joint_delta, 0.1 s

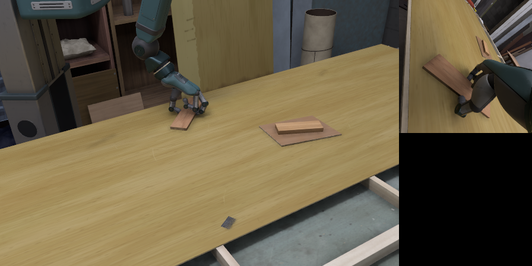R joints 17 72 130 -59 -5, 401 -91 31, -1 -6 -100, 98 -22 1, 28, tips 14 17 109, 16 76 109, 6 44 68. Torso joints 829. Camera 564 -1150 602, -11 85 -51, 99 10 -4

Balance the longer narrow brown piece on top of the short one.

R508505498499584485t502506500i501495499m500500497
